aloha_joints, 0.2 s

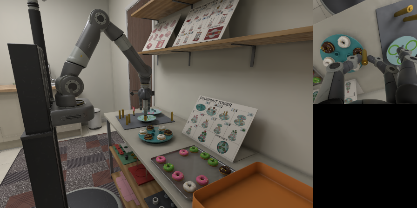R joints -11 22 -10 120 -2 44 -84, 517 30 912, 1 3 -100, 39 92 3, 13, tips 0 -20 175, 30 97 175, 0 16 177, -30 100 175. Torso joints 741. Base. Camera 52 -991 1246, 46 85 -24, 88 -48 0
[-0.201, 0.392, -0.174, 2.096, -0.038, 0.761, -1.459, 0.08, 0.000, -0.020, 0.175, 0.030, 0.097, 0.175, 0.000, 0.016, 0.177, -0.030, 0.100, 0.175, 0.741, 0.000, 0.000, 0.000]

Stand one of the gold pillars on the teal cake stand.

[-0.098, 0.410, -0.181, 2.059, -0.040, 0.786, -1.573, 0.00, 0.000, -0.012, 0.172, 0.030, 0.095, 0.176, 0.000, 0.004, 0.173, -0.030, 0.099, 0.175, 0.741, 0.000, 0.000, 0.000]
